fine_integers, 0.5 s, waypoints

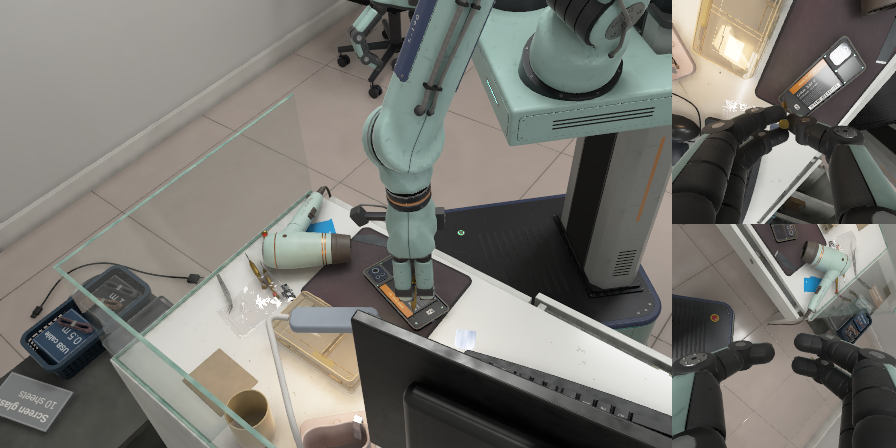R 379 79 225, 30 29 -91, 94 3 33, 20, tips 0 -22 158, 15 20 160, -15 20 160. L 390 514 114, -4 3 -100, -21 -98 -2, 0, tips 0 12 177, 15 -7 173, -15 -4 174. Camera 476 1134 886, 3 -71 -71, -99 7 -11
37853,7884,22491,20571,22403,6727,2005,0,-2218,15832,1517,2047,16010,-1517,2028,16004,38993,51400,11352,-31008,3296,726,0,0,1198,17705,1517,-728,17267,-1517,-445,17368

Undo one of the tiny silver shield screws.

37851,7896,22487,20567,22398,6728,2022,0,-2210,15834,1517,2059,15936,-1517,2010,15995,39319,51908,11405,-25478,17632,465,0,0,-188,17111,1517,905,16422,-1517,-424,17448
